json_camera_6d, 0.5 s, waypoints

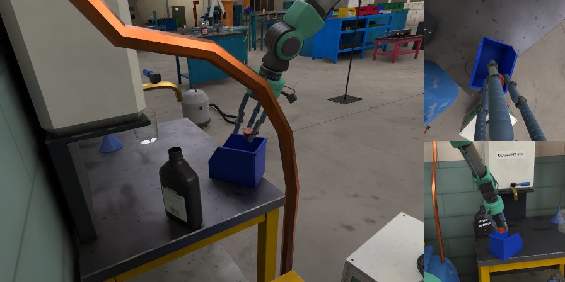R 109 -29 873, -27 79 55, -52 -60 60, 46. Camera 1277, -6 -90 -43
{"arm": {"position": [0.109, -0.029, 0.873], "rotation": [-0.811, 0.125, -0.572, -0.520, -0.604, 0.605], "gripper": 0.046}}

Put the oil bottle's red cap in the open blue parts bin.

{"arm": {"position": [0.079, 0.047, 0.922], "rotation": [-0.810, 0.125, -0.574, -0.518, -0.611, 0.599], "gripper": 0.045}}
